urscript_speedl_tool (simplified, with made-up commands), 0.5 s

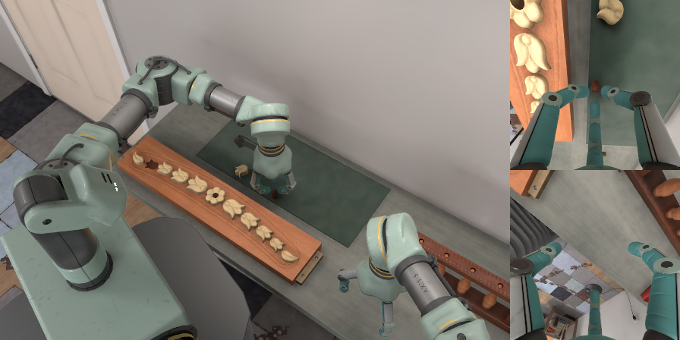R 164 1006 407, 0 100 0, 92 0 -40, 109, tips 0 -62 146, 54 31 147, -54 31 147. L -30 1077 728, -1 100 0, 6 0 100, 22, tips 0 19 147, 16 -9 146, -16 -10 146. Base. Camera 1134, -6 81 58, 100 7 0

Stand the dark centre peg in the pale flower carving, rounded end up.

right: speedl(in_tool([0.000, 0.000, 0.000, 0.00, 0.00, 0.00]), a=5)
right: rq_move(59)
right: set_thumb([0.000, 0.000, 0.000])
right: set_index([0.000, 0.000, 0.000])
right: set_middle([0.000, 0.000, 0.000])
left: speedl(in_tool([0.000, 0.001, 0.048, 0.00, 0.00, 0.00]), a=5)
left: rq_move(215)
left: set_thumb([0.000, 0.000, 0.000])
left: set_index([0.000, 0.000, 0.000])
left: set_middle([0.000, 0.000, 0.000])
set_base([0.000, 0.000, 0.000])
